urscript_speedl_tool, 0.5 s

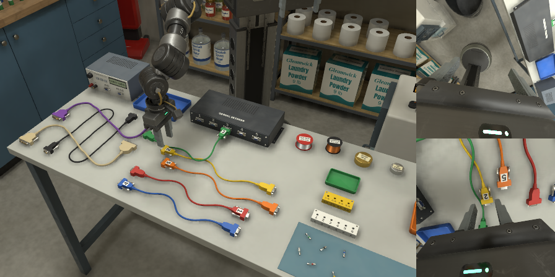R -164 801 905, 5 100 -2, -49 1 -87, 41. L 283 525 1212, 0 100 0, -96 0 -27, 110. Camera 861, -2 67 75, 100 3 0

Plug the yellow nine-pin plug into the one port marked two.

speedl(in_tool([-0.003, 0.005, 0.024, 0.00, 0.00, 0.00]), a=5) # right
rq_move(160) # right
speedl(in_tool([0.000, 0.000, 0.000, 0.00, 0.00, 0.00]), a=5) # left
rq_move(0) # left
